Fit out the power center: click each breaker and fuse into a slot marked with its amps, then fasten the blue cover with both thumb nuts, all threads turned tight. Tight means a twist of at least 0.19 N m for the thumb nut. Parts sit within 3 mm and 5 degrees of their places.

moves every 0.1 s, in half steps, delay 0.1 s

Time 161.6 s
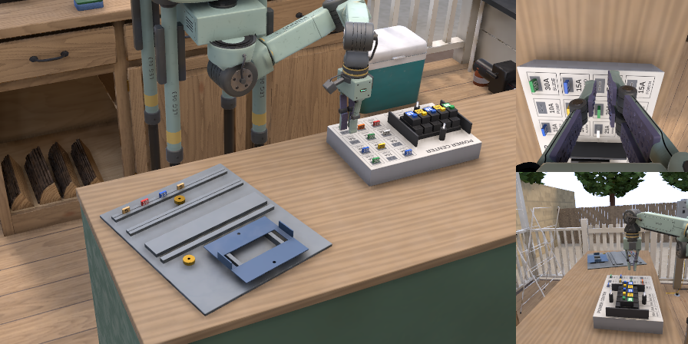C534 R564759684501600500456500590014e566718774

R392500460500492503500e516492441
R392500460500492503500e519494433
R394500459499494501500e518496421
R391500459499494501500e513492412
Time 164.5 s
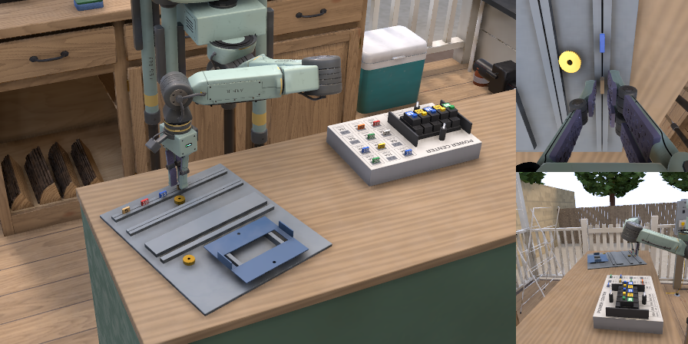C534 R460776644500600500436500577014e545719675

hold
R500504500
hold
R500500500500500500486
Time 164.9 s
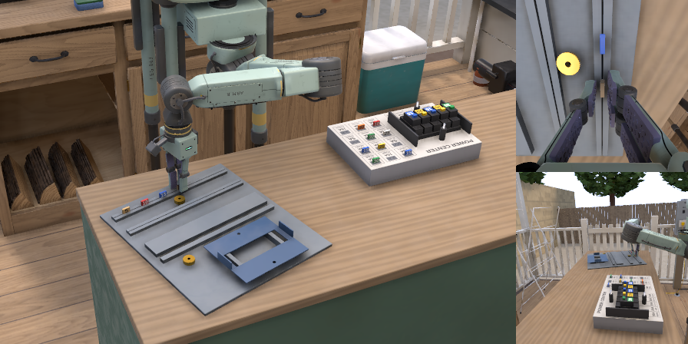C534 R460778644500600500436500577014e545719675

hold
hold
hold
hold
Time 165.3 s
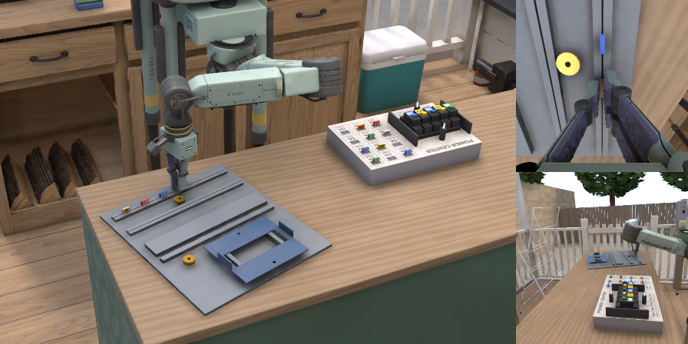C534 R460778644500600500436500577005e545719675

hold
hold
hold
hold
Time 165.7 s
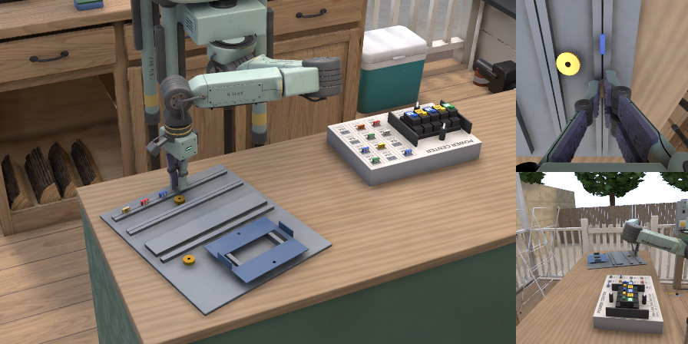C534 R460778644500600500436500577004e545719675

hold
R501480501
R504458501
R517434505
R537424510501502499500
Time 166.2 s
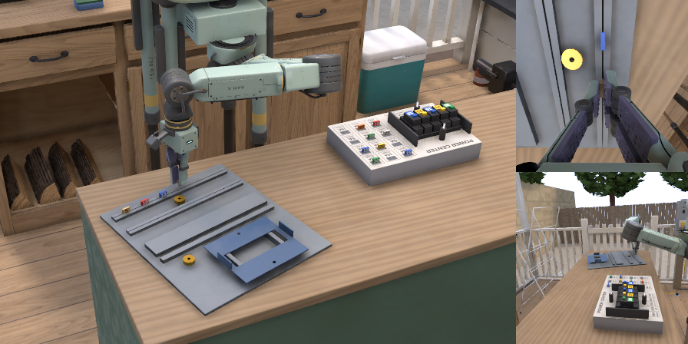C534 R461772644500600500436500577004e545718676

R566428517501504499500
R590446526501506499500
R604472528500506500500
R610490531500506500500
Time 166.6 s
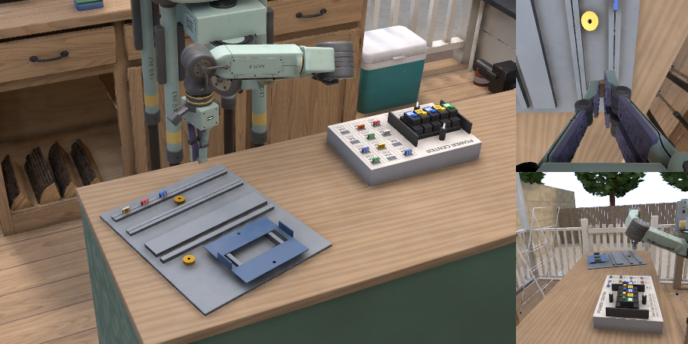C534 R475758649500600499439500579004e553714686

R615498532501506499500
R613500531501506499500e559518601
R616502531501506499500e551512610
R616502534501508499500e539498620
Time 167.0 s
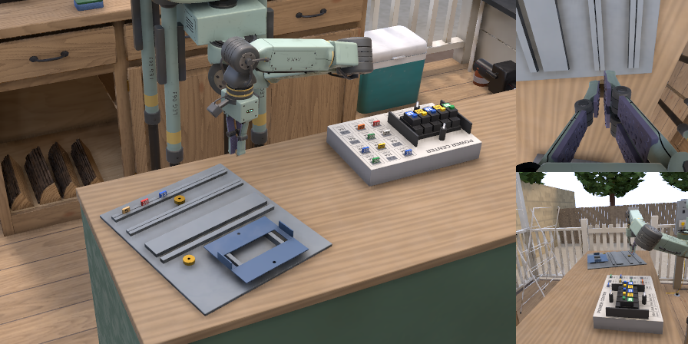C534 R499758655500600499442500581004e567720705

R615502532501508499500e530502615
R614500529501506499500e520496614
R612500529501506499500e513502604
R613500531501506499500e504496605
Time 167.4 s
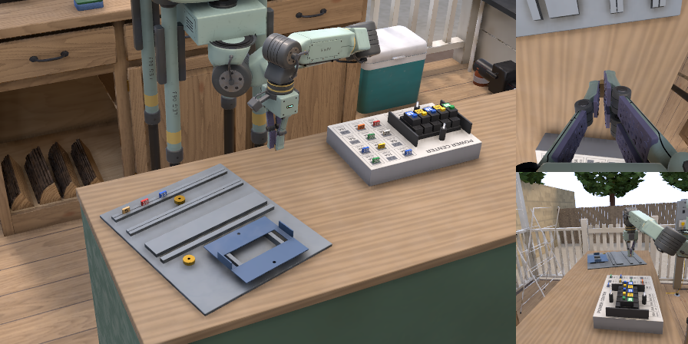C534 R522758662499600500446500584004e574721730

R615502532500506500500e498502596
R613500531500506500500e491492590
R612500529500506497500e492502574
R613500528500506497500e487494564
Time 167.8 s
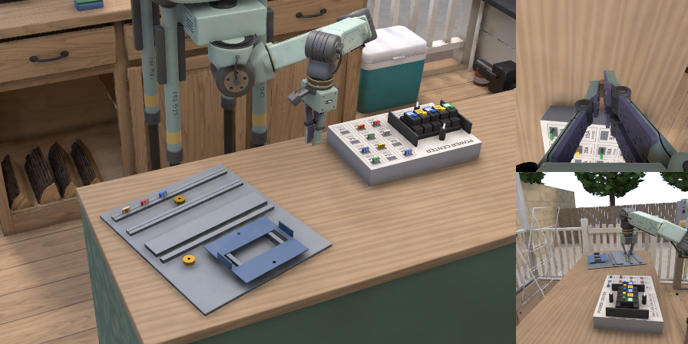C534 R546758669499600500450500587004e574721750

R616502531501506499500e485494557
R616500531501506499500e491502546
R612500529499506499500e496512534
R612502529499508499500e488492530
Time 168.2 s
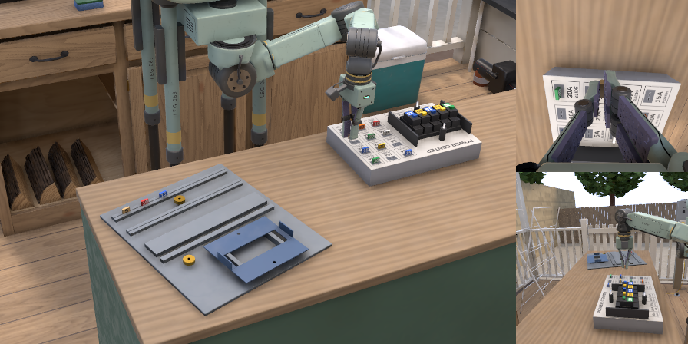C534 R570758676499600500454500589004e571721762

R609506530e490492523
R602510526500506497500e498504511
R586520522
R564528516501504499500
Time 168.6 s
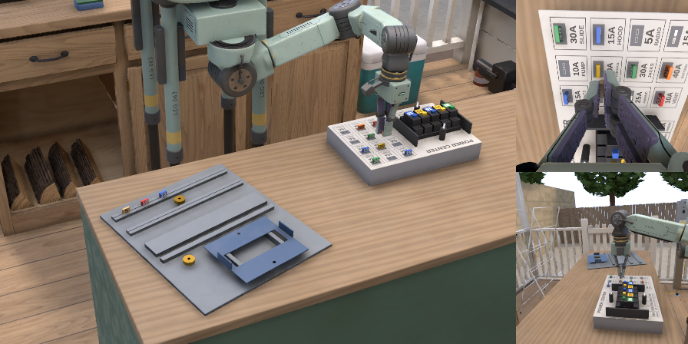C534 R592759683499600500458500591004e570721767

R534530507
R511528500
R500518497
hold
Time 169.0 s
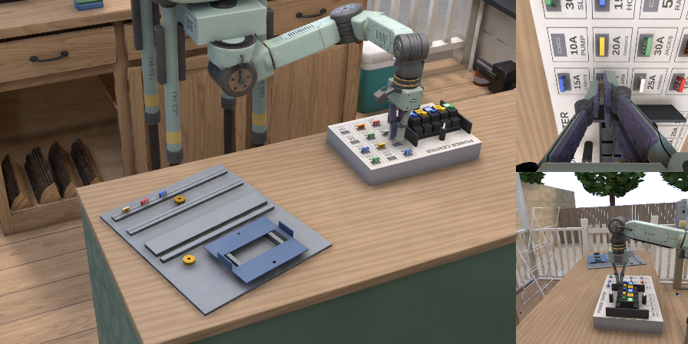C534 R598765684500600500459500591004e571725768

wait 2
R500502500
R500504500499502499500
R500506500
R500506500
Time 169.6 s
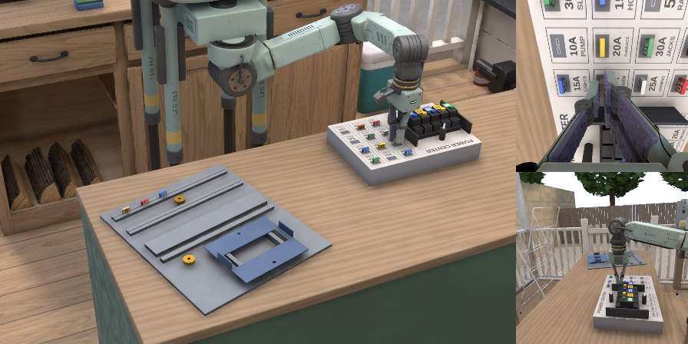C534 R598766684500600500459500591004e571725768

R500514500
R500520500
R500530500
R500538500
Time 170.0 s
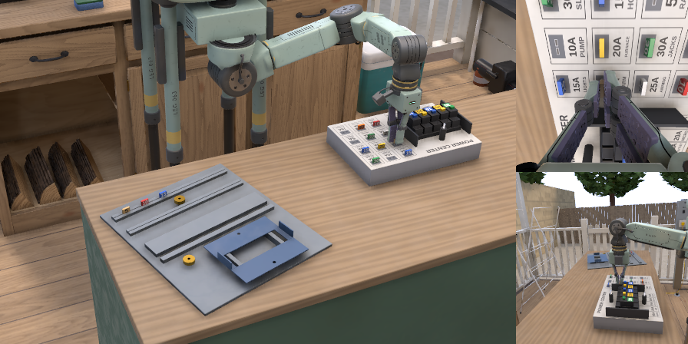C534 R598766684501600499460501591004e571726769

R500528500
R500526500
R500512500
R500500500
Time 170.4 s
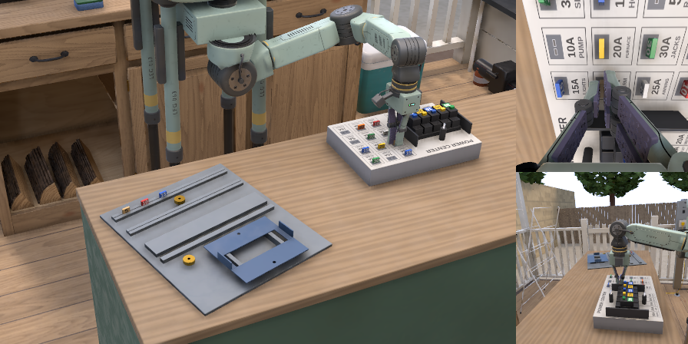C534 R598768684501600499460502591004e571727769

R500496500501500501500
hold
hold
R500496500500500500510
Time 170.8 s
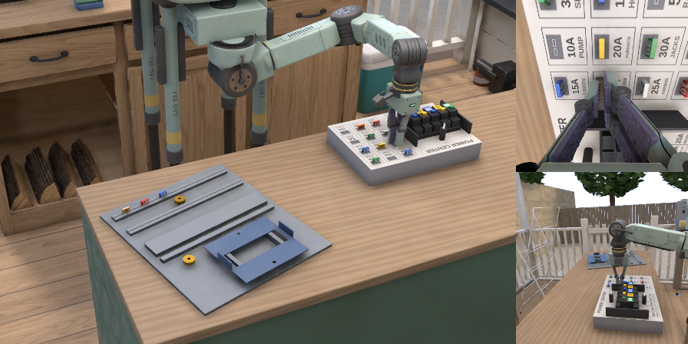C534 R598768684500600500460500591004e571727769

R500496500500500500508
hold
hold
R500498500
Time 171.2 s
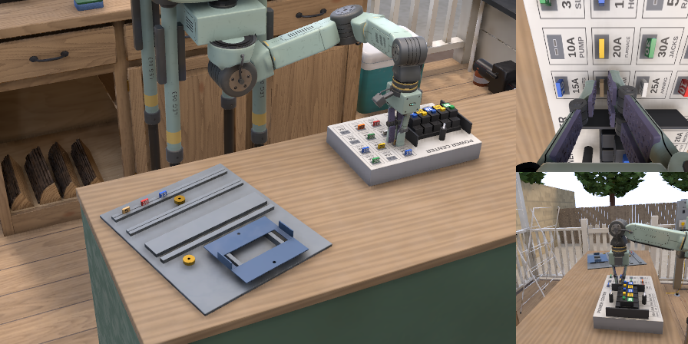C534 R598767684500600500460500591014e571726769

R497482497
R490466496
R460460487500498500500
R427466479500496500500
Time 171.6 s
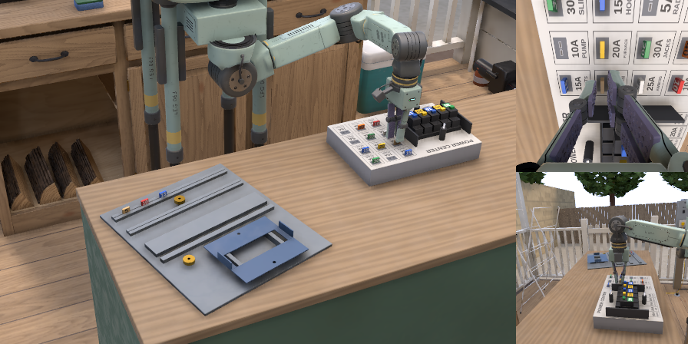C534 R597763684500600500459501591014e571724768

R404476471500494500500
R394488467
R392496466501494501500
R390500466501494501500
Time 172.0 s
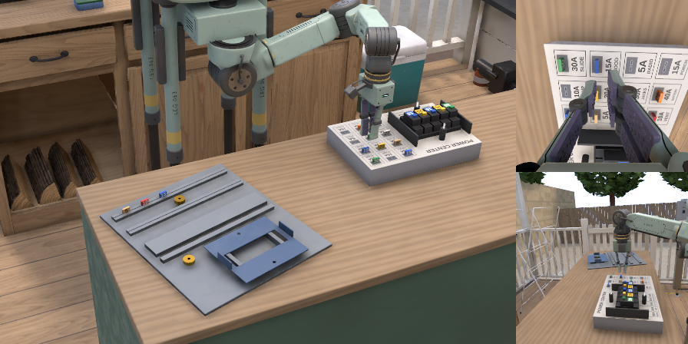C534 R576758677501600500456501590014e570719766

R390500466499494501500
R388500465499494501500e496468461
R390500463500494503500e498470452
R387500464500494503500e509494435
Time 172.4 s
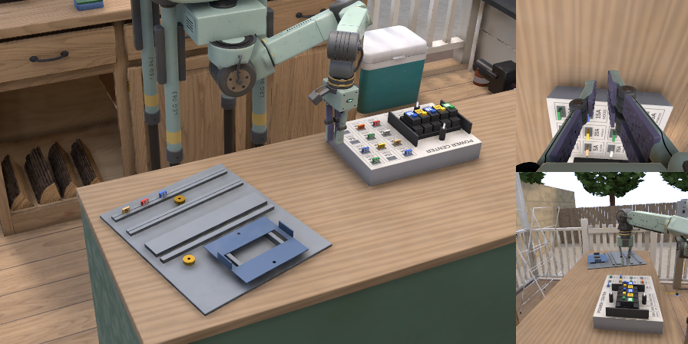C534 R554758670501600500452501588014e570714759

R390500466499494501500e510500430
R391502468499494501500e507502422
R391500468499494501500e501498414
R391500465500494503500e500508400
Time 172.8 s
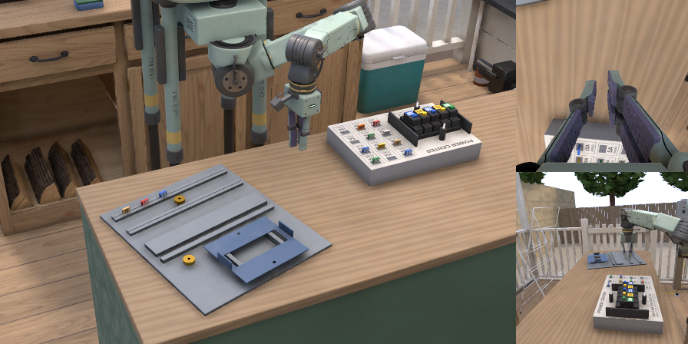C534 R531758662501600500448501586014e571712744

R390500463e493504393
R390500463500496500500e484504387
R390500466500494500500e474500389
R392500466499494501500e466506390
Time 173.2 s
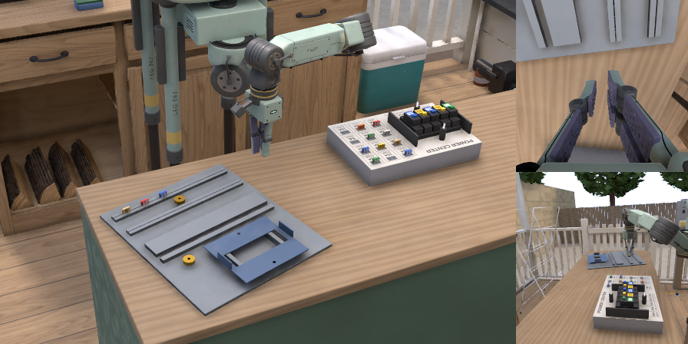C534 R507758655501600500445501584014e569712722

R390500466499494501500e457506387
R390500466499494501500e448496397
R388500465500494503500e439504395
R390502466499494501500e432504402
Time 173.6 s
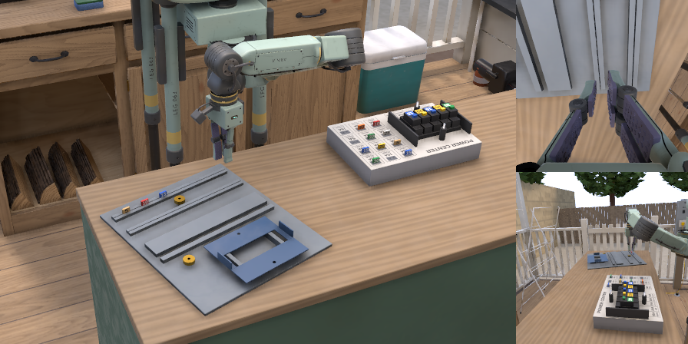C534 R484758647501600500441501581014e560712699

R392504466499494501500e426498412
R390508466499494501500e420512410
R400522470499496501500e425524420
R410538471499496501500
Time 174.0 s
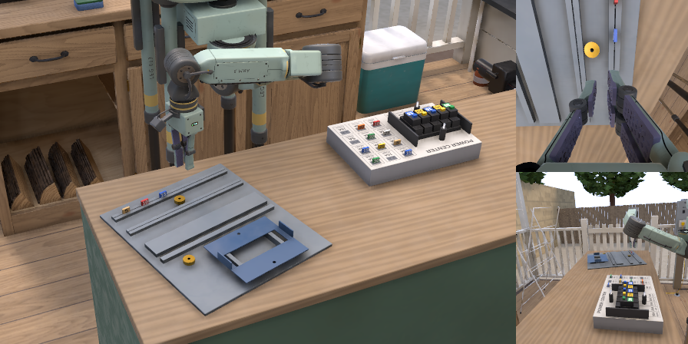C534 R462760640500600500438500578014e545712678

R438548478499496501500
R464554489
R488548495
R497536497
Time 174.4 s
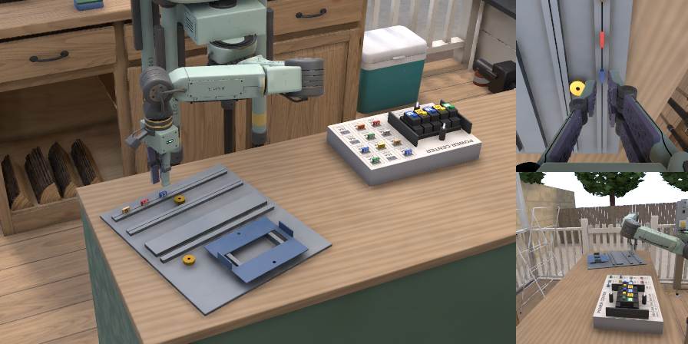C534 R450770636500600500436500577014e534716668

R501518499
hold
hold
hold
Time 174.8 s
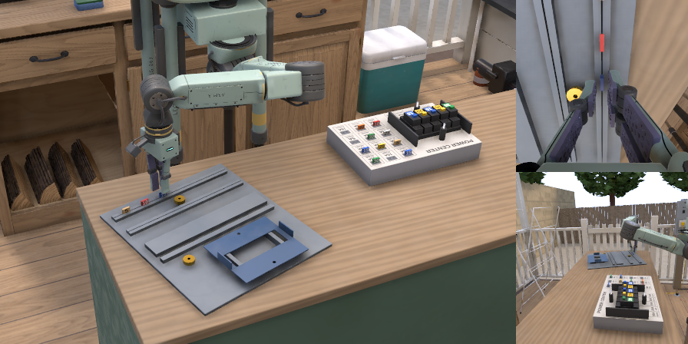C534 R450773636500600500436500577014e534719667

R501508501
R501516501
R500520500
R500518500
R500512500
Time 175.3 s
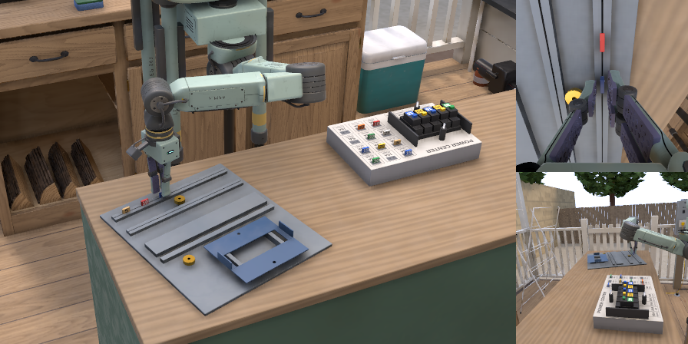C534 R450776636500600500436500577014e535720667

R500506500
R500502500
hold
R500500500500500500486
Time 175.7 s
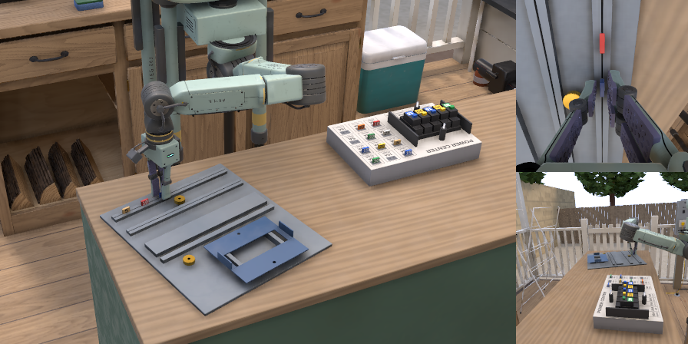C534 R450777636500600500436500577014e535720667

hold
hold
hold
hold
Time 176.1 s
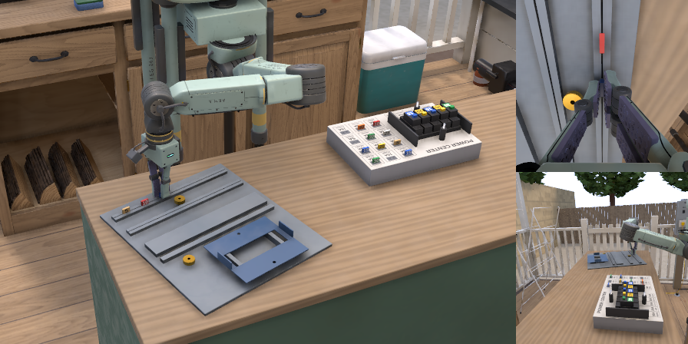C534 R450777636500600500436500577005e535720667

hold
hold
hold
hold
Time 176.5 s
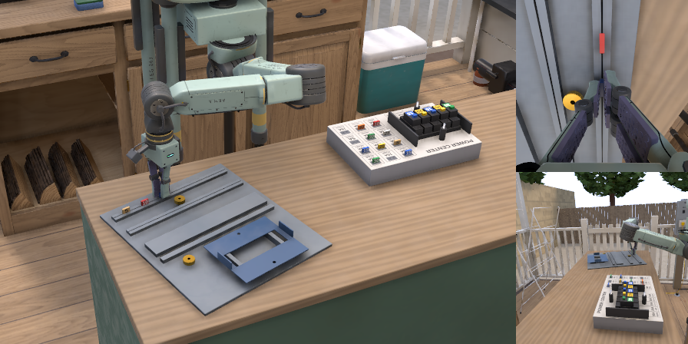C534 R450777636500600500436500577004e535720667

hold
R500482500
R504458501
R517434508
R535422518501502499500
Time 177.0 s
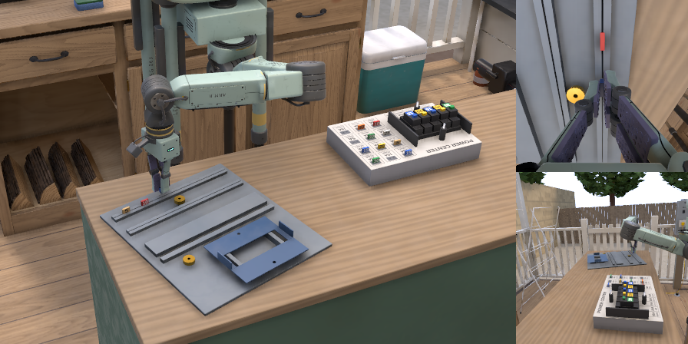C534 R451772636500600500436500577004e535719668

R558430532501504499500
R582446543501506499500
R600470551500508500500
R603488554503508500500
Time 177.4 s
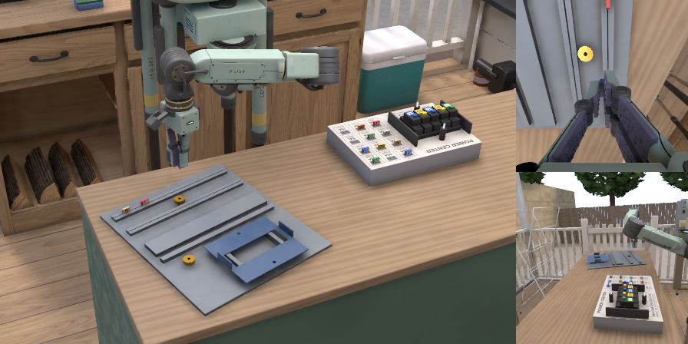C534 R464758644500600499439501579004e544713677

R603498554503506500500e581534575
R605500554501506499500
R605502554501506499500e571520600
R607502555501508499500e564510616
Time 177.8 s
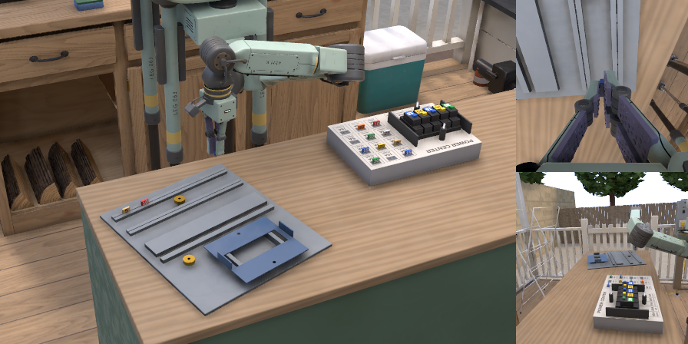C534 R485757655499600499443500582004e561719693

R607502555501508499500e555504629
R607502555501508499500e545504637
R604502555501506499500e531500640
R606500557501506499500e519498645
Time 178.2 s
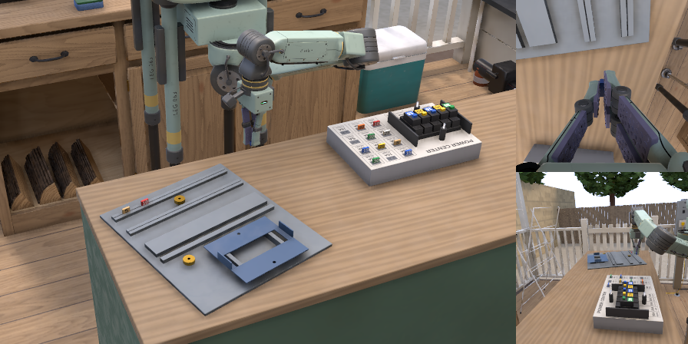C534 R507758666500600499447501585004e573721720

R607500555501508499500e506498644
R605502554501508499500e491494639
R605502554501508499500e477488637
R604500555501506499500e468486626
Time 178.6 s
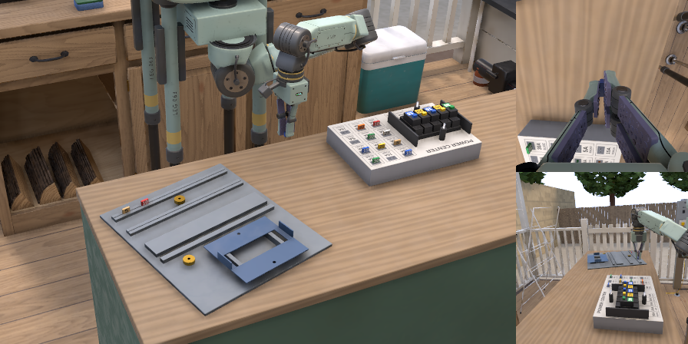C534 R529758678500600499452500588004e574721750

R607500555501506499500e468500609
R605500554501506499500e467504595
R603506551501506499500e468506582
R597510548501506499500e466498569
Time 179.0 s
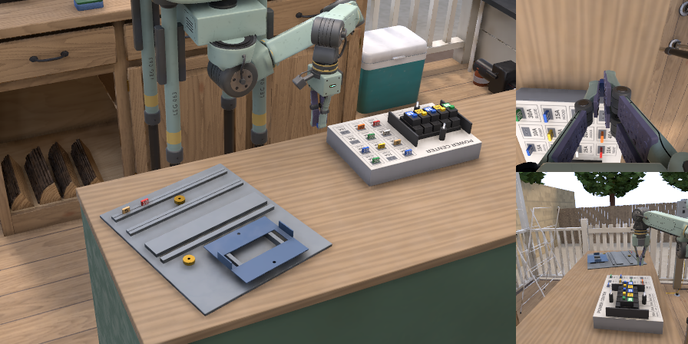C534 R551758690499600500456500590004e567721774

R577518538500506500500e470496554
R558526529e480504536
R532530516500502497500
R513530507
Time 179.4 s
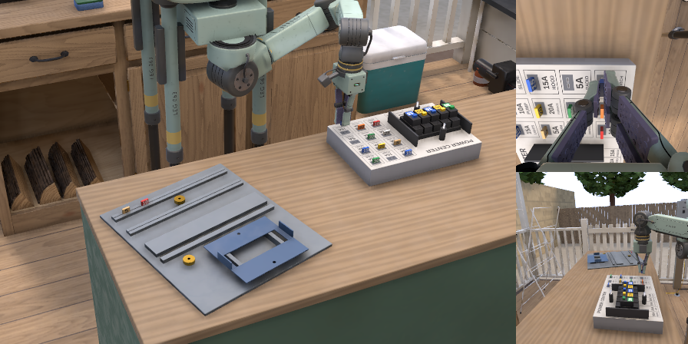C534 R565762698499600500459500591004e561722785

R500518500
R499506499500500500500
hold
R500500500
hold
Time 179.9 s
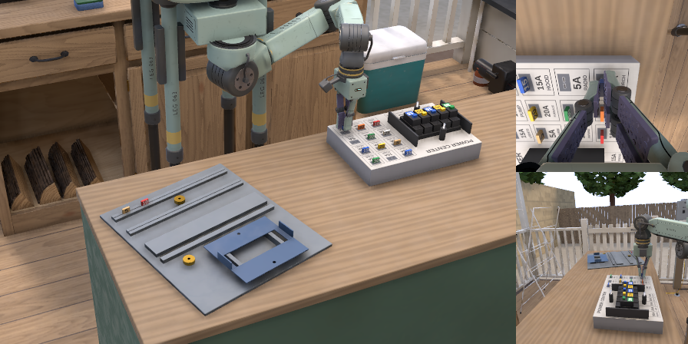C534 R566765698500600500459500591004e561724786

R501502501
R501504501
R500506500
R500508500
R500514500
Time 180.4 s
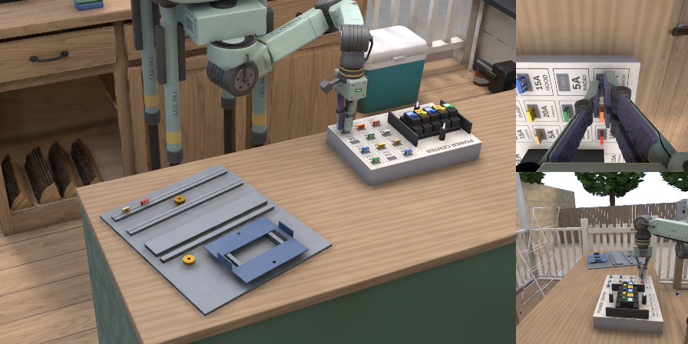C534 R566766698500600500459500591004e561724787

R500520500
R500530500
R500532500
R500528500
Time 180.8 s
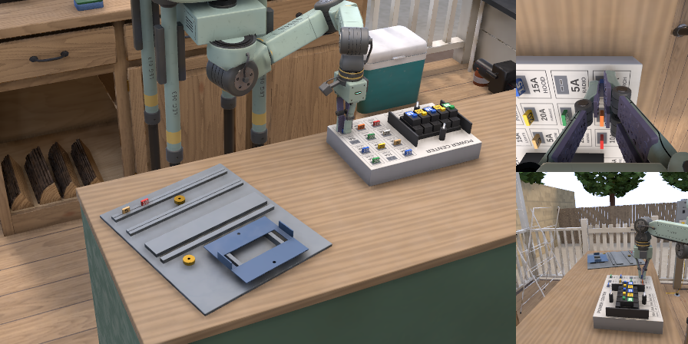C534 R566768698500600499459501591004e562725787

R500526500
R500512500
R500500500
R500496500
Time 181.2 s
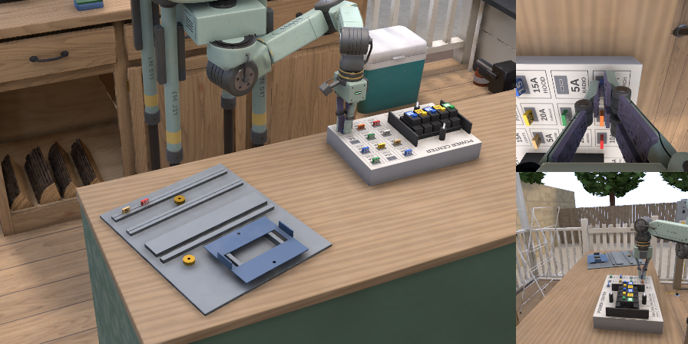C534 R566768698500600500459500591004e562725787

hold
hold
R500496500500500500510
R500496500500500500508
hold
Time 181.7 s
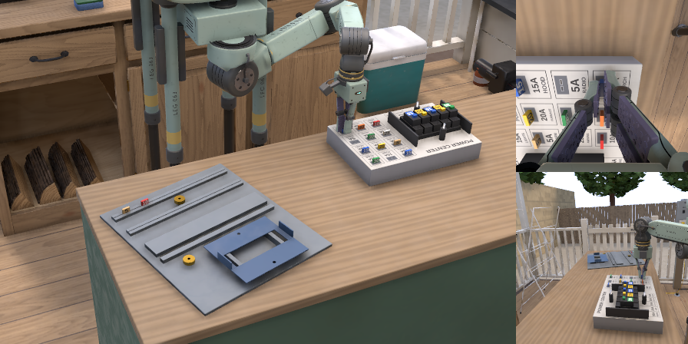C534 R566768698500600500459500591007e562725787

hold
R499490499
R497474497
R478462488
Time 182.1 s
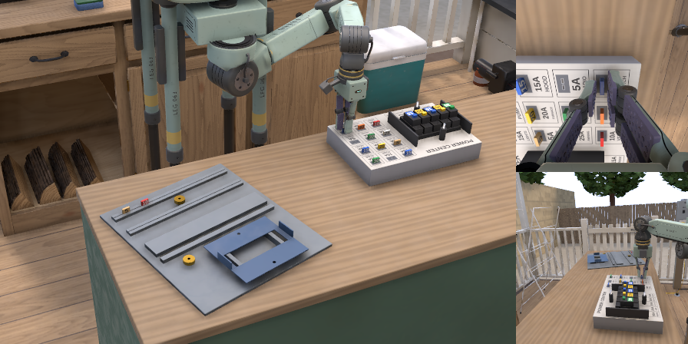C534 R566766698500600500459500591014e562725787

R449462472500496500500
R422472458
R406484449500494500500e506448446
R400494446501494501500e517464431
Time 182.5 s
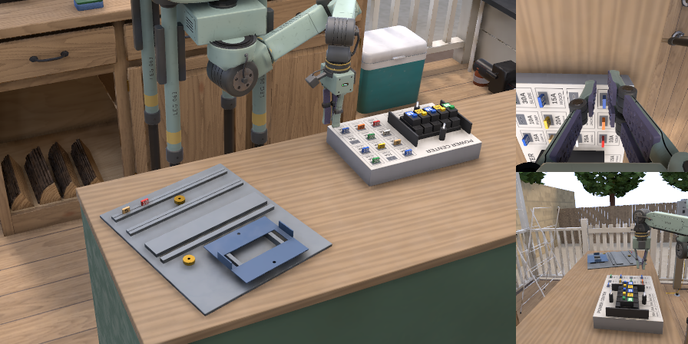C534 R554759692500600500457500591014e562718781

R396498445501494501500e531486414
R399500445499494501500e537504401
R399500445499494501500e527494397
R399500445499494501500e521494386
